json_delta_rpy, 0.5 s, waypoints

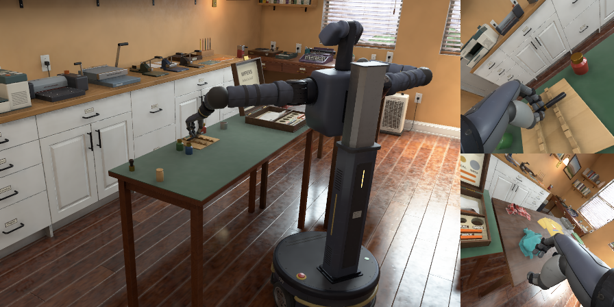R 520 -398 983, 17 -3 -98, 97 -16 18, 39, tips 15 20 124, 24 74 126, 7 74 125, -10 40 66, -21 39 59. L 503 524 818, 3 2 -100, -81 -58 -4, 6, tips 15 -35 124, 24 -57 125, 7 -56 126, -10 -42 56, -22 -42 51. Base. Camera -1413 1160 1510, 85 -37 -37, -39 -92 3

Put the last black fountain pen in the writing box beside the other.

{"right": {"position": {"x": -0.3, "y": -0.1, "z": -0.3}, "thumb": {"thumb_x": 0.1, "thumb_y": -0.1, "thumb_z": 0.0}, "index": {"index_x": 0.0, "index_y": -0.4, "index_z": 0.0}, "middle": {"middle_x": 0.0, "middle_y": -0.4, "middle_z": -0.1}, "ring": {"ring_x": -0.1, "ring_y": 0.0, "ring_z": -0.1}, "little": {"little_x": -0.1, "little_y": 0.2, "little_z": -0.6}}, "left": {"position": {"x": 1.4, "y": -16.2, "z": 31.6}, "rotation": {"roll": -0.5, "pitch": 0.7, "yaw": -0.5}, "grip": 0.00, "thumb": {"thumb_x": 0.9, "thumb_y": -13.5, "thumb_z": -4.2}, "index": {"index_x": -1.2, "index_y": 5.9, "index_z": -2.0}, "middle": {"middle_x": -0.7, "middle_y": 6.9, "middle_z": -3.2}, "ring": {"ring_x": -0.2, "ring_y": -0.2, "ring_z": -0.2}, "little": {"little_x": 0.4, "little_y": 0.0, "little_z": -0.1}}}
